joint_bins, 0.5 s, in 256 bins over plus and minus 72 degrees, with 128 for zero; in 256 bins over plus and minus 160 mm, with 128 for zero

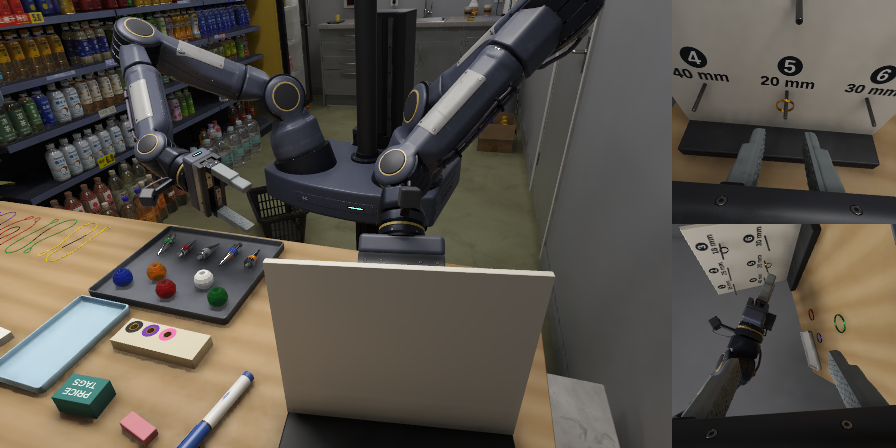R joints 36 50 45 108 44 35 150, 476 -5 161, 14 96 -24, -14 -22 -96, 80. L joints 35 38 35 114 45 -46 114, 584 311 103, 76 26 -59, 33 -95 0, 34. Torso joints 538. Camera 960 436 487, -76 -42 -50, -46 89 -5

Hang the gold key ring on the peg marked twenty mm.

128 128 128 128 128 128 128 186 129 110 134 148 135 125 135 186 128
